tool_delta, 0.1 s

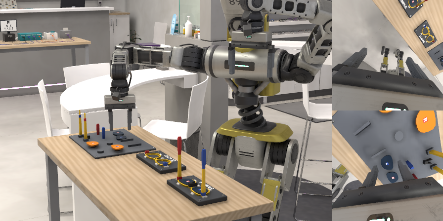R -174 537 1999, 0 100 -3, -99 -1 -17, 56. L 253 272 1650, 0 100 0, -86 0 50, 110. Camera 583, 0 23 97, 100 0 0

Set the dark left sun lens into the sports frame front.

R497497508501497500500 L500500500500500500500
